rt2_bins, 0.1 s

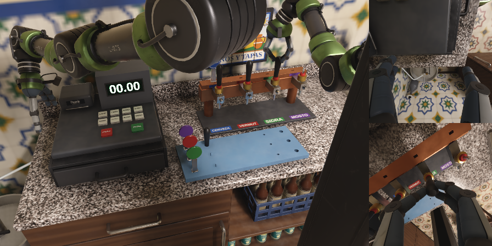R 682 -236 1185, -3 -10 -99, -42 -90 10, 15, tips 0 -15 144, 12 17 147, -12 16 146. L 580 628 1149, 0 0 -100, -99 12 0, 126, tips 0 75 145, 12 -74 147, -12 -74 147. Base. Camera -289 327 1687, 79 -15 -60, -21 -98 -4

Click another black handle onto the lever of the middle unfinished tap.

0 128 128 127 128 128 128 254 128 117 134 128 138 133 128 137 133 128 128 128 128 128 128 0 128 128 128 128 128 128 128 128 128 128 128 128
